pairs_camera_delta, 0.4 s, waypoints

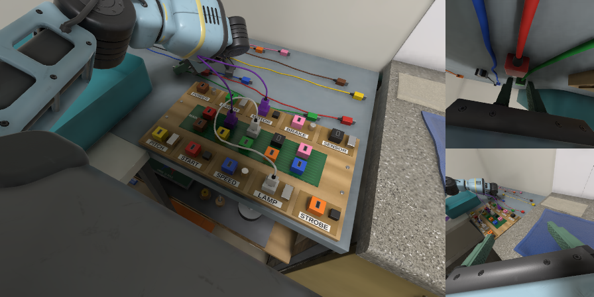R 446 79 137, -34 -47 82, 93 -31 21, 110. L -130 -253 641, -76 9 64, -36 77 -53, 29. Base. Head 28 55. Camera 1258, 0 -57 -82

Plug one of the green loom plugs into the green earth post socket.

R: position x=+0 y=+0 z=+0 | L: position x=+0 y=+0 z=+1 rotation rx=+0.0 ry=+0.1 rz=+0.0 grip=-29 | base forward=+0 left=+0 turn_left=+0.0
